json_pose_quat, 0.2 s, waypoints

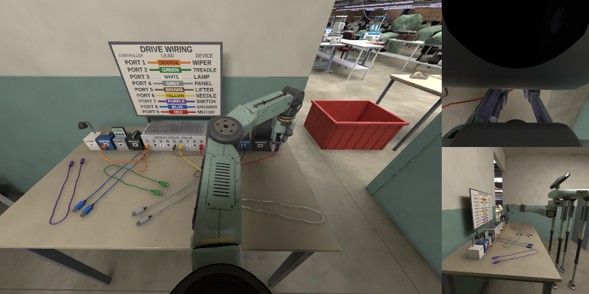R 828 -271 61, 0 1 -100, 1 -100 -1, 25. Base. Head 0 40. Camera 241 0 544, 77 0 -64, 0 -100 0
{"arm": {"position": [0.828, -0.271, 0.061], "rotation": [0.004, -1.000, -0.005, -0.002], "gripper": 0.025}, "base": [0.000, 0.000, 0.000], "head": [0.000, 0.697]}

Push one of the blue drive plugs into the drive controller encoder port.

{"arm": {"position": [0.814, -0.271, 0.093], "rotation": [0.004, -1.000, -0.005, -0.003]}}
